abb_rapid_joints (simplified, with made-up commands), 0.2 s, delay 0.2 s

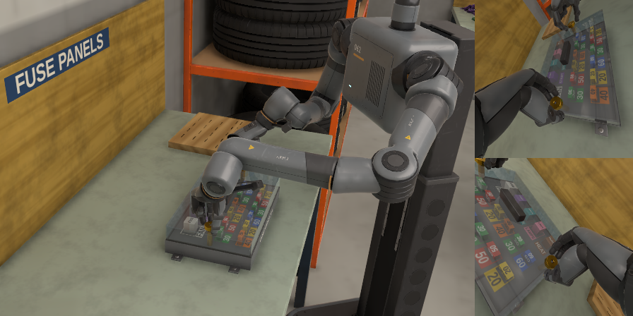R joints -5 29 -44 132 -13 -87 56, 418 -123 102, 0 -1 -100, 99 -13 0, 35, tips 17 21 123, 26 72 125, 6 72 125, -13 40 67. L joints 45 50 -47 87 94 -67 -55, 589 160 105, 0 2 -100, -7 100 2, 34, tips 17 -22 124, 26 -73 125, 6 -72 125, -13 -40 66. Torso joints 753. Base. Camera 884 1236 872, -28 -84 -46, -96 28 5
T_ROB_R: MoveAbsJ [-4.7,29.3,-43.7,132.0,-13.4,-86.8,55.9], v10, fine, tool0;
T_ROB_R: g_MoveTo 34.5;
T_ROB_R: Set_thumb [16.5,21.0,123.1];
T_ROB_R: Set_index [25.8,72.0,124.5];
T_ROB_R: Set_middle [5.6,72.0,124.6];
T_ROB_R: Set_ring [-13.1,40.3,66.7];
T_ROB_L: MoveAbsJ [44.7,50.2,-46.6,87.2,94.4,-66.6,-54.6], v10, fine, tool0;
T_ROB_L: g_MoveTo 34.2;
T_ROB_L: Set_thumb [17.3,-21.7,124.1];
T_ROB_L: Set_index [25.8,-72.6,125.1];
T_ROB_L: Set_middle [5.6,-72.2,124.6];
T_ROB_L: Set_ring [-13.1,-39.9,66.4];
Set_torso [753.4];
Set_base [0.0,0.0,0.0];

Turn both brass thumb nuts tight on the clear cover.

T_ROB_R: MoveAbsJ [0.1,51.9,-36.2,136.4,29.9,-61.6,16.0], v500, fine, tool0;
T_ROB_R: g_MoveTo 34.3;
T_ROB_R: Set_thumb [16.3,21.3,123.1];
T_ROB_R: Set_index [25.4,71.8,124.6];
T_ROB_R: Set_middle [5.6,71.6,124.5];
T_ROB_R: Set_ring [-13.1,40.2,67.0];
T_ROB_L: MoveAbsJ [31.6,53.2,-45.2,105.5,53.8,-52.7,8.6], v400, fine, tool0;
T_ROB_L: g_MoveTo 34.1;
T_ROB_L: Set_thumb [17.6,-21.1,123.6];
T_ROB_L: Set_index [25.6,-73.2,125.1];
T_ROB_L: Set_middle [5.6,-72.1,125.1];
T_ROB_L: Set_ring [-13.1,-39.9,66.5];
Set_torso [754.5];
